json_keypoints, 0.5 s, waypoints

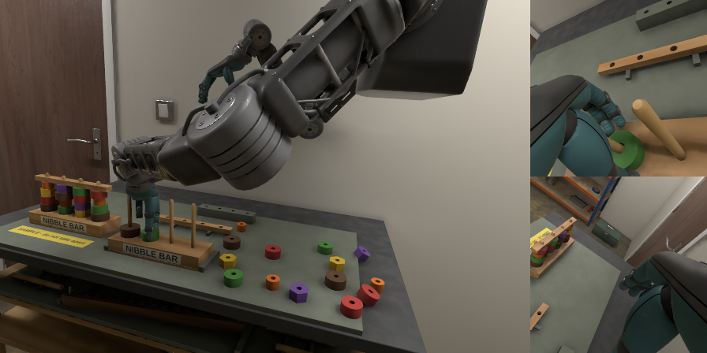R 483 -148 402, 0 0 -100, 100 0 0, 96, tips 15 -12 123, 21 106 124, 4 106 125, -13 107 122. L 536 123 73, -7 7 -99, -49 86 10, 52, tips 15 -13 124, 24 -81 126, 6 -80 125, -10 -40 63. Base. Camera 94 735 400, 24 -94 -23, -96 -26 7
{"right": {"points": [483.5, -147.6, 522.5, 425.4, -147.6, 402.5, 541.4, -147.5, 402.5], "thumb": [14.9, -12.0, 123.1], "index": [21.1, 105.6, 124.2], "middle": [3.9, 106.3, 125.3], "ring": [-12.6, 106.7, 121.6]}, "left": {"points": [544.5, 113.5, 192.2, 518.3, 153.8, 76.4, 554.2, 91.2, 69.2], "thumb": [15.1, -12.9, 124.4], "index": [23.7, -80.6, 125.6], "middle": [6.3, -80.1, 125.4], "ring": [-9.7, -39.8, 63.0]}, "base": [0.0, 0.0, 0.000]}

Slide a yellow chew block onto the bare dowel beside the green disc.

{"right": {"points": [483.5, -147.5, 522.6, 425.4, -147.4, 402.6, 541.4, -147.4, 402.6]}, "left": {"points": [537.6, 112.2, 285.4, 511.4, 152.2, 169.5, 547.3, 89.5, 162.4], "thumb": [15.3, -12.6, 124.4], "index": [23.8, -81.2, 125.6], "middle": [6.3, -80.2, 125.3], "ring": [-9.7, -40.1, 66.1]}, "base": [0.2, 0.0, 0.000]}
